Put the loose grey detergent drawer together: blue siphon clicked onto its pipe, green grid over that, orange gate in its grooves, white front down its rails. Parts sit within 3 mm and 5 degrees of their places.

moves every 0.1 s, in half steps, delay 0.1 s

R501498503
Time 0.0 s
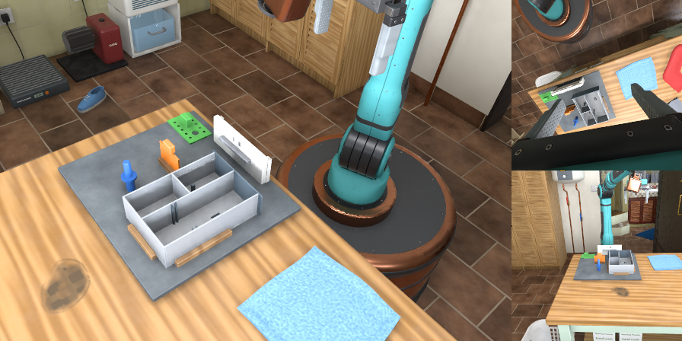C544 R539585396500600500553500415110

R495502504
R485508502499500502489
R463518503497500505500
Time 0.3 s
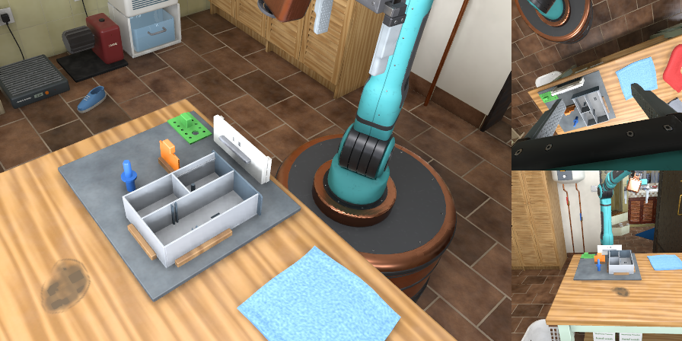C544 R539585396500600500553500415110

R439532504495498508485
R414546505493498512500
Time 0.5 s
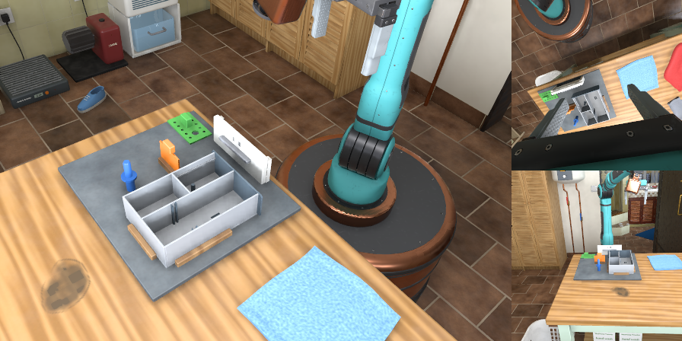C544 R537586396499600500553500415099

R397554506492496514484
R388560506490498515500
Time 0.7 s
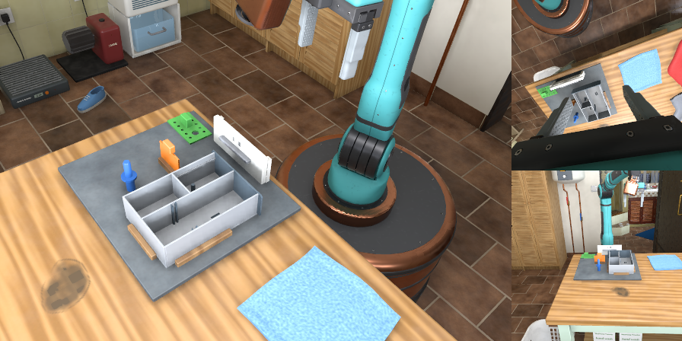C544 R530590396496600498554500416084

R385562507491496515485
R386564505489498517500
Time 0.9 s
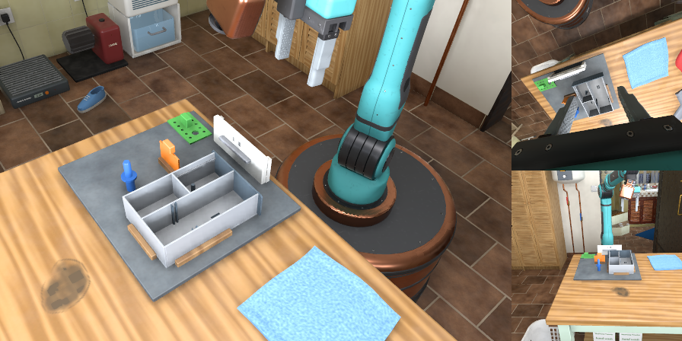C544 R521595396493600495555500416068

R386566506490496517487
R386566506490498517500
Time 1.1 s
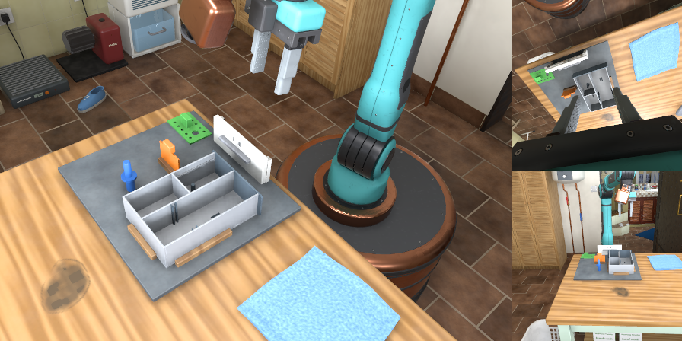C544 R511601396489599492556500417053

R386566506490498517500
R387566505490498517500
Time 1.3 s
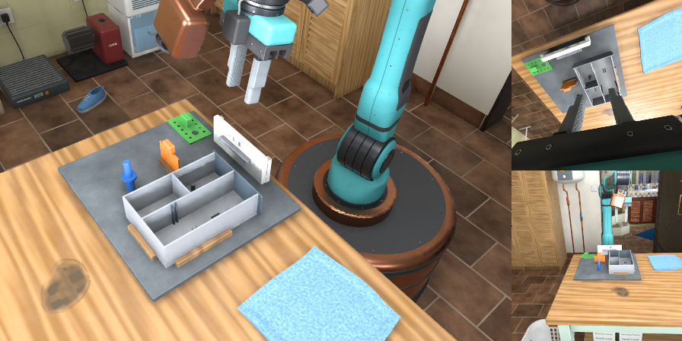C544 R501607397484598489556500417040

R389566507489496514500
R390570505489496515500
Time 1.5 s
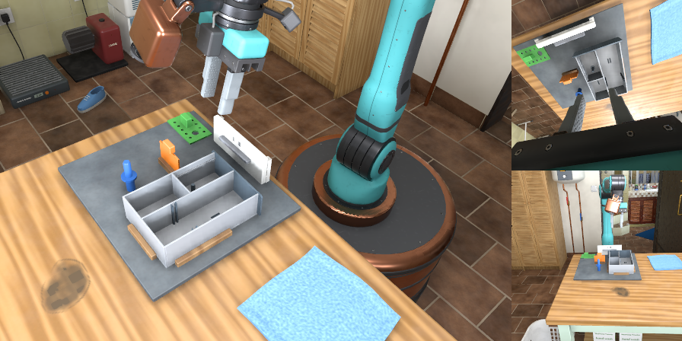C544 R491613397480597486557500418040

R390570505489498515500
R393572504491498516500
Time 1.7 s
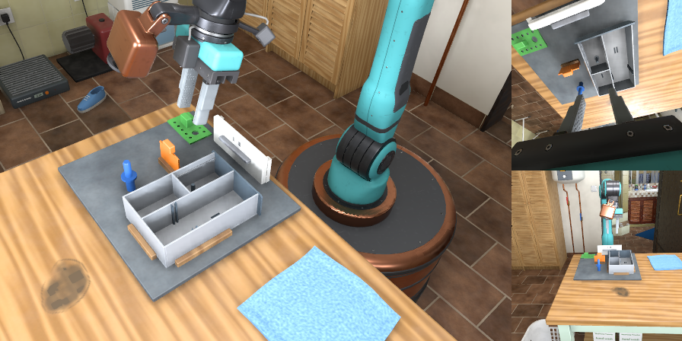C544 R482619397477596483558500418040

R394574503491498516500
R403576504491498516500
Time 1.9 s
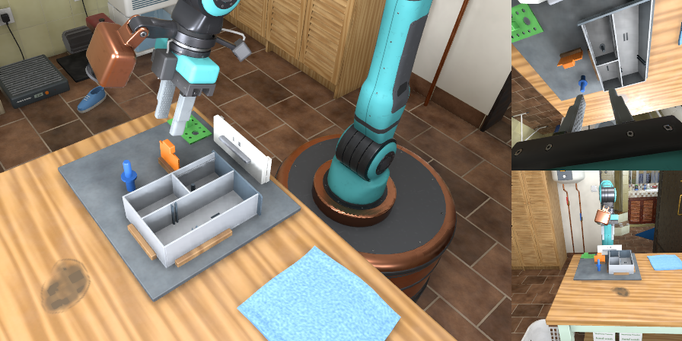C544 R472625397473594480558500419040

R415576504490498513500
R436566503492498509500
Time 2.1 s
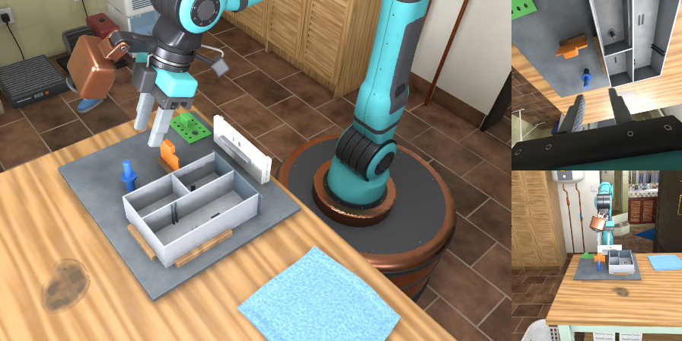C544 R463632398469592478559500419040

R460550503
R481530501498500503500
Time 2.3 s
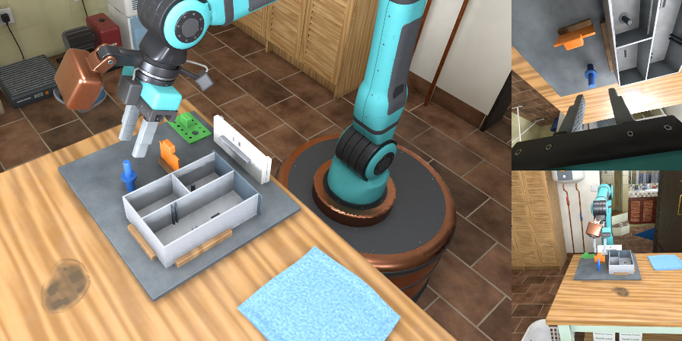C544 R457638398467591475559500420040

hold
hold
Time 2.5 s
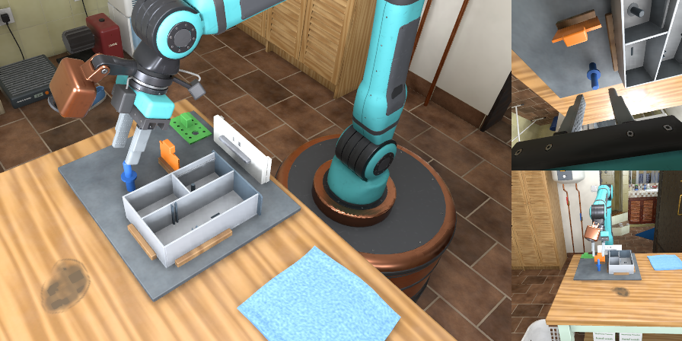C544 R454642398466590474560500420040

hold
hold
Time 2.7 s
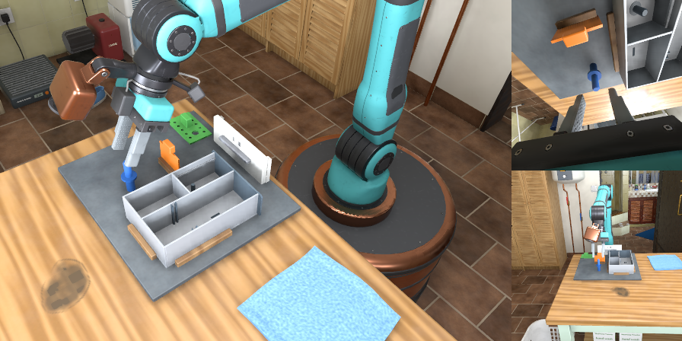C544 R454643398465590474559500420040

hold
hold
R503496502
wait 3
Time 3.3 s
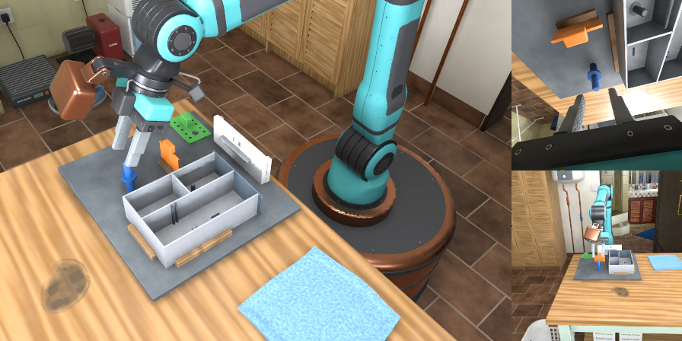C544 R454642398465590474559500420040

hold
R500504500
R500514500
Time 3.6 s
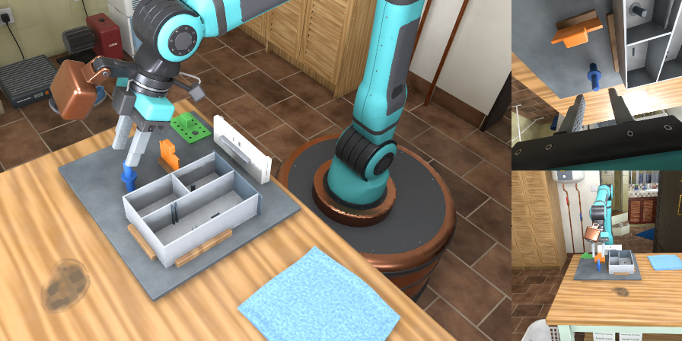C544 R455642398465590474559500420040

R500528500
R500538500
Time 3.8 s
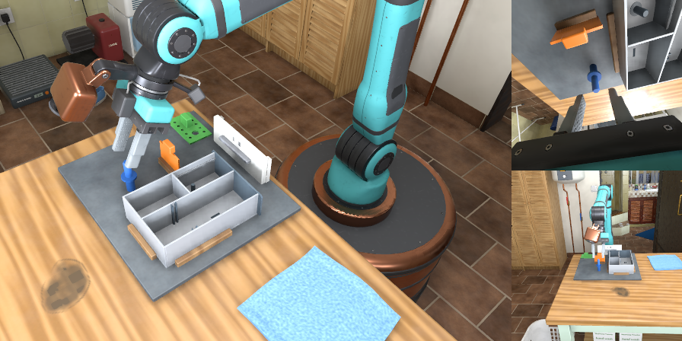C544 R454644398465590474559500420040

R502536501
R502528501
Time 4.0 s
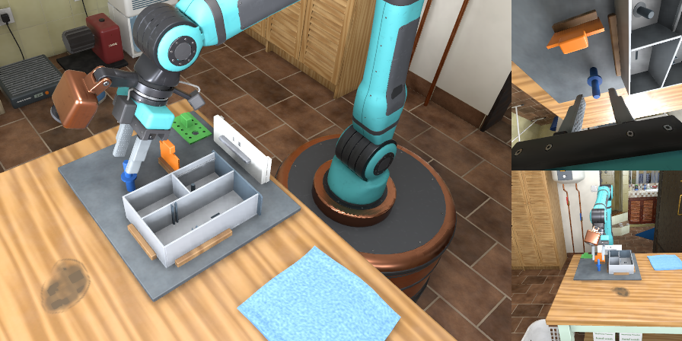C544 R454648398466590474559500420040

R502514501
hold
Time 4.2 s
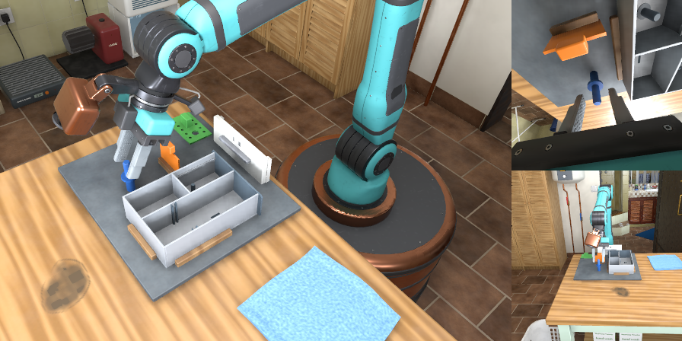C544 R454650398465590474559500420040

hold
R501498503499500502460
